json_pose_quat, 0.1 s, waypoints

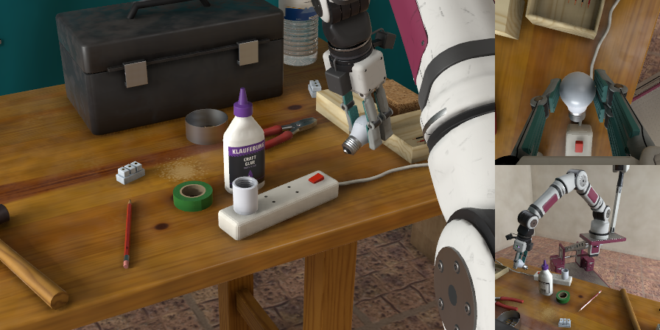R 528 -635 84, -16 -26 -95, -85 52 1, 43. Camera 342 460 634, 29 -82 -49, -94 -33 -2
{"arm": {"position": [0.528, -0.635, 0.084], "rotation": [0.135, 0.484, -0.862, 0.073], "gripper": 0.043}}

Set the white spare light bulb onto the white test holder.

{"arm": {"position": [0.535, -0.623, 0.096], "rotation": [0.170, 0.481, -0.856, 0.090], "gripper": 0.038}}
